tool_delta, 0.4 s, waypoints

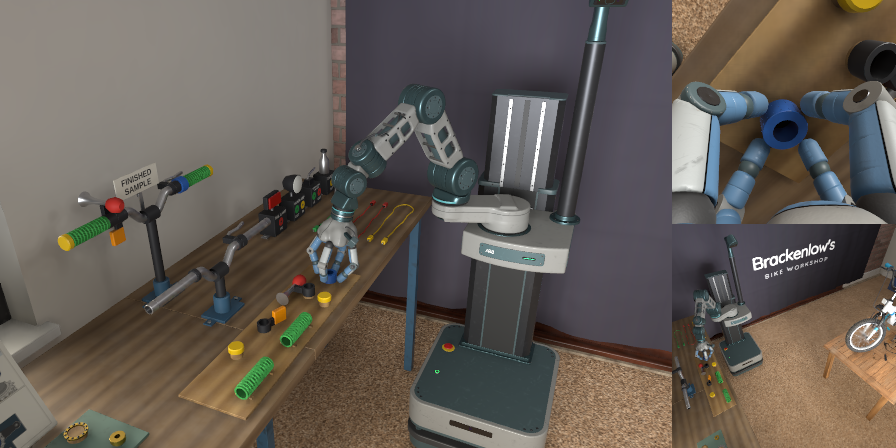R -29 740 1285, -21 97 -8, -89 -16 42, 47, tips 0 -33 158, 33 0 157, 0 33 157, -33 0 158. Base. Camera 1570, -1 42 91, 100 2 0

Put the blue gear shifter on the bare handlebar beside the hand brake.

R500500500500500500492t500505500i492500500m500495501r508500500 B500500500
